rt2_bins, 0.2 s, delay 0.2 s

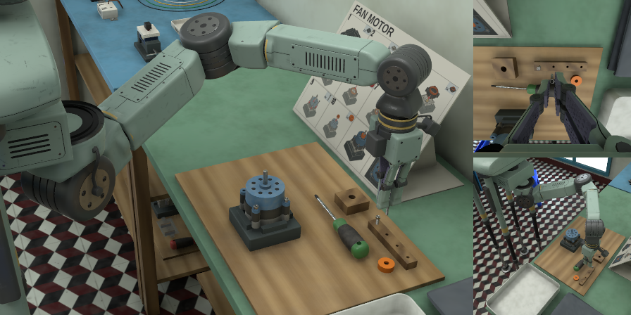R 753 -117 117, 0 0 -100, 0 -100 0, 8. Base. Camera 122 -944 864, 32 77 -55, 92 -38 0

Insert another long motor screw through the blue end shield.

0 101 147 144 128 127 126 255 128 128 128
